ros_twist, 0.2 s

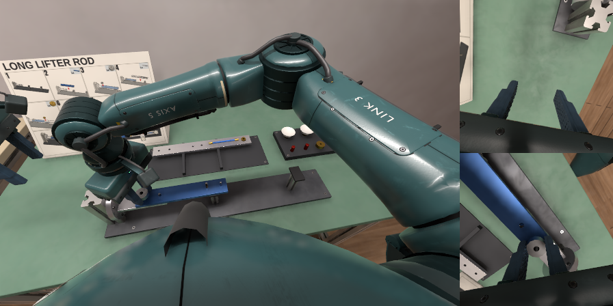R 330 155 108, 0 0 -100, -90 43 0, 26. L 399 377 177, 1 0 -100, -100 0 -1, 57. Base. Head -10 50. Camera 105 -13 485, 63 -11 -77, -17 -98 0

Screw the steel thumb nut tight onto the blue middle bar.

right_twist: {linear: {x: 0.003, y: 0.002, z: 0.001}, angular: {x: 0.01, y: 0.01, z: -1.87}}
right_gripper: {position: 0.000}
left_twist: {linear: {x: 0.000, y: 0.000, z: 0.000}, angular: {x: 0.00, y: 0.00, z: 0.00}}
left_gripper: {position: 0.057}
cmd_vel: {linear: {x: 0.000, y: 0.000}, angular: {z: 0.00}}
head: {pan: 0.00, tilt: 0.00}
